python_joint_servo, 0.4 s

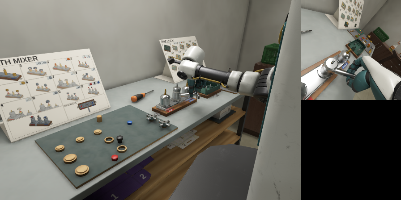R joints 8 56 84 18 -86 80, 389 -663 77, 0 0 -100, 10 -100 0, 14, tips 15 36 122, 23 64 125, 7 66 125, -10 40 60, -21 40 54. Torso joints 352. Base. Camera 79 220 434, 48 -78 -39, -85 -53 2
arm.servo_j([0.143, 0.970, 1.467, 0.319, -1.501, 1.393])
arm.gripper.move(0.014)
arm.move_thumb(0.015, 0.036, 0.122)
arm.move_index(0.023, 0.064, 0.125)
arm.move_middle(0.007, 0.066, 0.125)
arm.move_ring(-0.010, 0.040, 0.060)
arm.move_little(-0.021, 0.040, 0.054)
torso.move(0.352)
base.move(0.000, 0.000, 0.000)

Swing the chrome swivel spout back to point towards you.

arm.servo_j([0.277, 0.834, 1.434, 0.155, -1.730, 1.536])
arm.gripper.move(0.000)
arm.move_thumb(0.018, 0.049, 0.118)
arm.move_index(0.022, 0.051, 0.121)
arm.move_middle(0.006, 0.052, 0.120)
arm.move_ring(-0.010, 0.041, 0.057)
arm.move_little(-0.021, 0.041, 0.051)
